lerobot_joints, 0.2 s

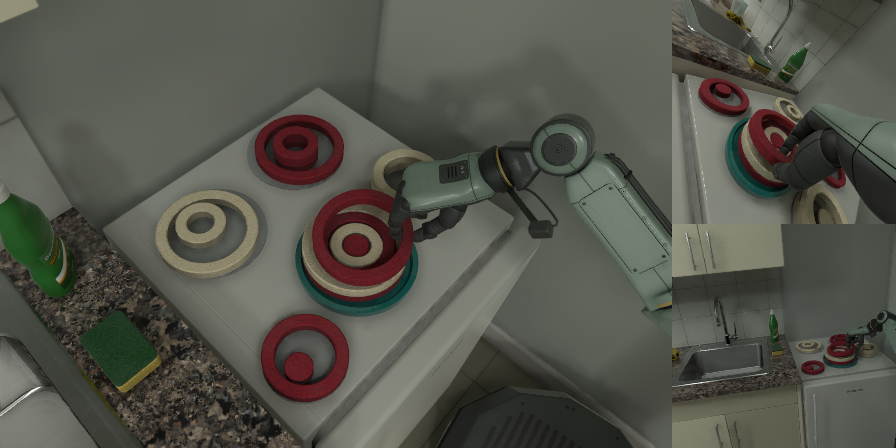R joints 13 -7 121 31 -76 -43, 518 28 946, 18 7 -98, 83 53 19, 3, tips 20 41 148, 21 73 150, 8 54 76, -14 52 67. Torso joints 740. Base. Camera 358 485 1614, 32 -49 -81, -81 -59 3
{"j1.pos": 12.7, "j2.pos": -7.5, "j3.pos": 121.2, "j4.pos": 31.2, "j5.pos": -76.5, "j6.pos": -42.6, "grip.pos": 3, "thumb_x.pos": 19.5, "thumb_y.pos": 41.5, "thumb_z.pos": 147.8, "index_x.pos": 21.3, "index_y.pos": 73.4, "index_z.pos": 150.2, "middle_x.pos": 8.2, "middle_y.pos": 54.4, "middle_z.pos": 76.0, "ring_x.pos": -14.2, "ring_y.pos": 52.1, "ring_z.pos": 67.3, "t1.pos": 739.8, "forward.pos": 0.0, "left.pos": 0.0, "turn_left.pos": 0.0}

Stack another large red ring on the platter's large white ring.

{"j1.pos": 14.1, "j2.pos": -8.9, "j3.pos": 120.2, "j4.pos": 34.4, "j5.pos": -73.6, "j6.pos": -45.1, "grip.pos": 0, "thumb_x.pos": 20.6, "thumb_y.pos": 49.0, "thumb_z.pos": 146.3, "index_x.pos": 23.0, "index_y.pos": 64.4, "index_z.pos": 147.9, "middle_x.pos": 8.1, "middle_y.pos": 53.6, "middle_z.pos": 76.6, "ring_x.pos": -14.2, "ring_y.pos": 52.2, "ring_z.pos": 67.3, "t1.pos": 739.8, "forward.pos": 0.0, "left.pos": 0.0, "turn_left.pos": 0.0}
